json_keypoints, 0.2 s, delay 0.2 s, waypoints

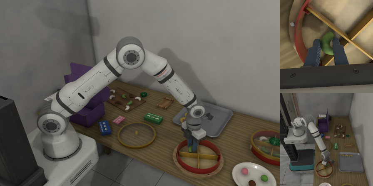R 405 -466 43, 1 0 -100, -48 -88 0, 21. Base. Camera -420 -696 835, 74 45 -51, 50 -87 -4
{"arm": {"points": [403.8, -465.5, 162.7, 415.0, -447.4, 42.8, 395.2, -483.9, 42.7]}, "base": [0.0, 0.0, 0.000]}

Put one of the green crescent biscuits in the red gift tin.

{"arm": {"points": [403.8, -465.5, 136.7, 416.8, -444.4, 16.9, 393.5, -486.9, 16.7]}, "base": [0.4, 0.0, 0.000]}
